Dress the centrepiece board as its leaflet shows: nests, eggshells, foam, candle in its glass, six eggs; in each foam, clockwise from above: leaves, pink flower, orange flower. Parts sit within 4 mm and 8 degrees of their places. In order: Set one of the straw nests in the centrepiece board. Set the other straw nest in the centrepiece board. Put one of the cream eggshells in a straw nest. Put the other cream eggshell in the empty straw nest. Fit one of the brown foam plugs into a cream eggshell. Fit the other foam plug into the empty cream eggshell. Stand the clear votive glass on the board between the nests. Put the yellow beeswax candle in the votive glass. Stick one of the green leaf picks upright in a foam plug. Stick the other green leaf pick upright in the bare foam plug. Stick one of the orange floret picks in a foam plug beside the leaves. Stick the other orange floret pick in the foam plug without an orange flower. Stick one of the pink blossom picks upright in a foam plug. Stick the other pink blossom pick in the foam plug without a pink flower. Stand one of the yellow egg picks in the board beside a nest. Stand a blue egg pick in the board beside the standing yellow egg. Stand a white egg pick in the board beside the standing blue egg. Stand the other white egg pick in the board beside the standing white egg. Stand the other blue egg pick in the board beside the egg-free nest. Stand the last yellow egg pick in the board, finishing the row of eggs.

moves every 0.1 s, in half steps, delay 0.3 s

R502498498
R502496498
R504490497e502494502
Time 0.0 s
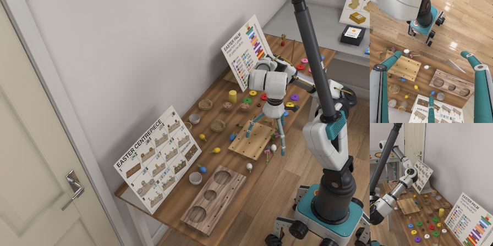C545 R563778502500600500435500424175t500404700i583548700m417548700e578746579

R506480497e509482503
R505470495502500502500e512474500
R505462495e516464499
R504454497e520456500
R504446497e522450500
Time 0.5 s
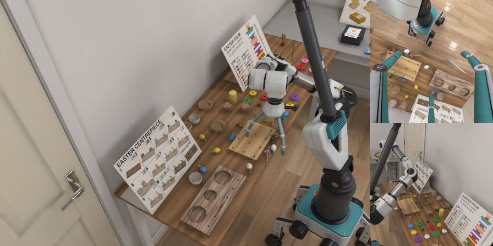C545 R564775502500600500435500424175t500404700i583548700m417548700e579743579

R504438497e524446498
R502434498e526444495
R502442498500500502500e522450496
R502450498e520454499
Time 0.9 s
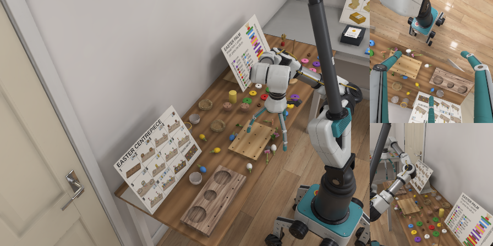C545 R564766501500600501435500424175t500404700i583548700m417548700e583733577

R500452500e518456499
R502448498e520452499
R502446500e520450497
R502450500e518454497
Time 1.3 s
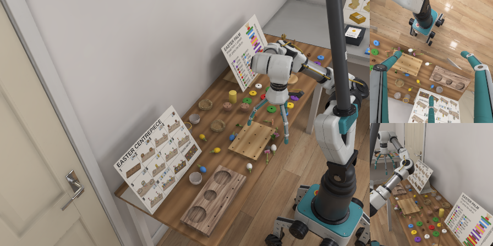C545 R564757501499600501435500424175t500404700i583548700m417548700e587724576

R500456500e514460498
R500454498e516456497
R502448498e517452495
R502450498e515454495
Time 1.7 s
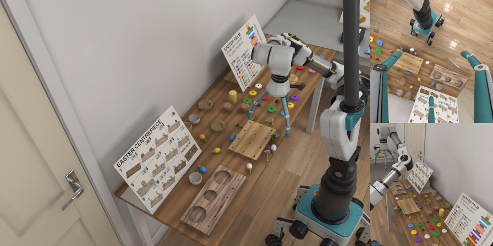C545 R564747501499600501435500424175t500404700i583548700m417548700e591715575

R500452500e514456498
R498450500e514454498
R500446498e516450497
R502448498500500500500e516450497
